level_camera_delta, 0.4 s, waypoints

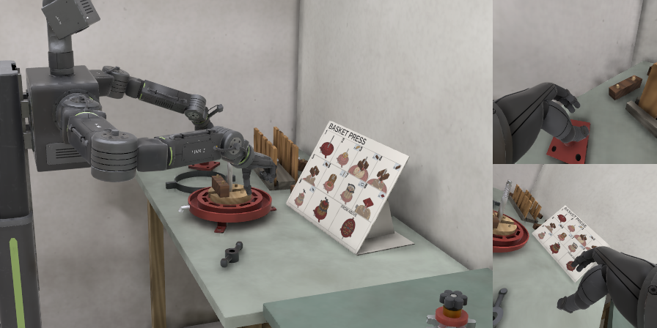R 37 618 1754, 13 96 24, 72 -26 65, 59, tips 12 4 105, 20 75 105, 6 75 106, -9 34 55, -18 33 50. L -111 747 2595, 41 91 9, 22 0 -98, 34, tips 13 -16 104, 20 -62 105, 5 -62 105, -9 -34 55, -18 -33 50. Base. Camera 847, 0 31 95, 100 -1 0

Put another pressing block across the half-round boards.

R500500500500500500501t500500500i500500500m500500500r500500499l500500500 L500511501500498500499t500500500i500500500m500500500r500500499l500500500 B500500500
